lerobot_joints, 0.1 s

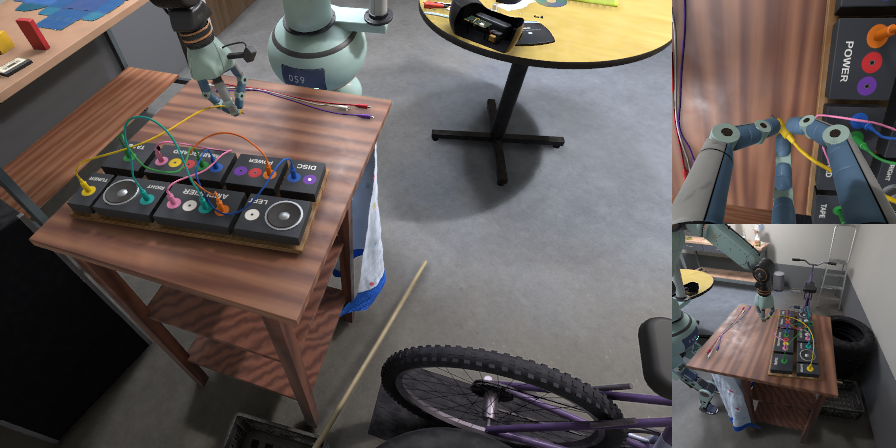R joints 3 23 91 11 61 18, 497 15 980, -5 16 -99, 89 -43 -12, 9, tips 0 -13 145, 11 5 146, -11 5 145. Torso joints 245. Base. Camera 1146 456 1478, -60 -21 -77, -27 96 -5
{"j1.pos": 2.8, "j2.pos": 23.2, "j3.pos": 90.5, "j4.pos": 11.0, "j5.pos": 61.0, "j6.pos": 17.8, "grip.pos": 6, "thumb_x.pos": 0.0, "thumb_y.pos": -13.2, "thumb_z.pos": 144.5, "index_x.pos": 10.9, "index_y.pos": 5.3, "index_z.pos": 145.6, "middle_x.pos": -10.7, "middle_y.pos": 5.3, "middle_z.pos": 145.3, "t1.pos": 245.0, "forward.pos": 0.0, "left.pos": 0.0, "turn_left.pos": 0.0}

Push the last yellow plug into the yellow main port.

{"j1.pos": 4.6, "j2.pos": 21.0, "j3.pos": 89.1, "j4.pos": 11.9, "j5.pos": 59.9, "j6.pos": 5.2, "grip.pos": 0, "thumb_x.pos": 0.0, "thumb_y.pos": -12.5, "thumb_z.pos": 144.1, "index_x.pos": 0.0, "index_y.pos": 3.3, "index_z.pos": 140.6, "middle_x.pos": -0.7, "middle_y.pos": 4.3, "middle_z.pos": 141.3, "t1.pos": 244.9, "forward.pos": -0.1, "left.pos": 0.0, "turn_left.pos": 0.0}
